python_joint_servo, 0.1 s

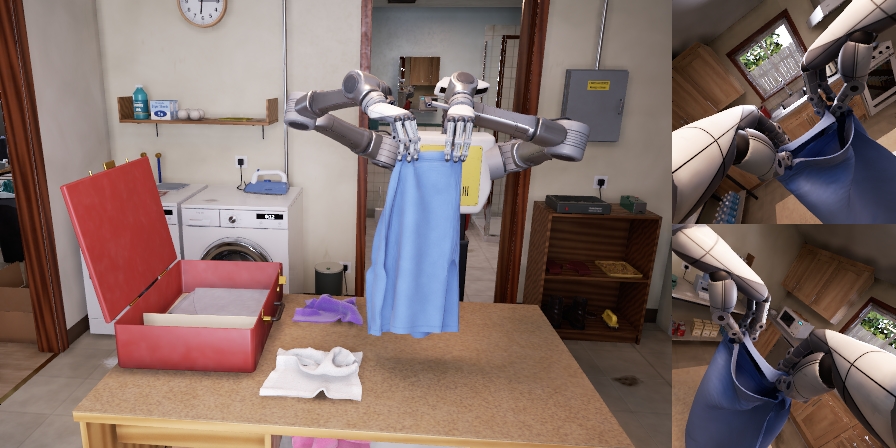R joints 104 72 -76 101 102 -46 18, 714 -174 550, 20 24 -95, 74 59 31, 0, tips 19 52 132, 27 66 137, 7 63 138, -12 53 131. L joints 99 32 -59 101 50 -96 81, 685 -64 546, 31 -6 -95, -95 3 -31, 0, tips 19 -53 130, 27 -65 136, 7 -63 136, -11 -57 132. Torso joints 765. Base. Camera 2012 -222 729, -96 -9 -27, -10 99 1
right.servo_j([1.815, 1.264, -1.329, 1.756, 1.789, -0.797, 0.320])
right.gripper.move(0.000)
right.move_thumb(0.019, 0.052, 0.132)
right.move_index(0.027, 0.066, 0.137)
right.move_middle(0.007, 0.063, 0.138)
right.move_ring(-0.012, 0.053, 0.131)
left.servo_j([1.726, 0.561, -1.022, 1.762, 0.879, -1.677, 1.420])
left.gripper.move(0.000)
left.move_thumb(0.019, -0.053, 0.130)
left.move_index(0.027, -0.065, 0.136)
left.move_middle(0.007, -0.063, 0.136)
left.move_ring(-0.011, -0.057, 0.132)
torso.move(0.765)
base.move(0.000, 0.000, 0.000)

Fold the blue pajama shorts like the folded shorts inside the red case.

right.servo_j([1.815, 1.264, -1.328, 1.756, 1.789, -0.797, 0.319])
right.move_thumb(0.023, 0.085, 0.111)
right.move_index(0.020, 0.035, 0.123)
right.move_middle(0.006, 0.045, 0.128)
left.servo_j([1.726, 0.561, -1.022, 1.762, 0.878, -1.677, 1.421])
left.move_thumb(0.022, -0.081, 0.114)
left.move_index(0.021, -0.039, 0.124)
left.move_middle(0.006, -0.050, 0.129)
left.move_ring(-0.011, -0.056, 0.132)
